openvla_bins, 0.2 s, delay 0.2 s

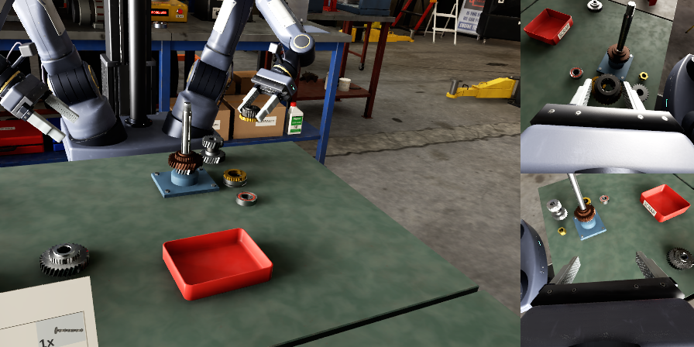R -415 -102 1033, 70 61 38, 10 44 -89, 105. L -21 -157 1235, -60 77 -24, -71 -36 61, 56. Base. Camera 1362, 10 -90 -43

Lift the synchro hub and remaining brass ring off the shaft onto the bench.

128 128 128 128 128 128 243 126 160 144 128 128 129 109 128 128 128
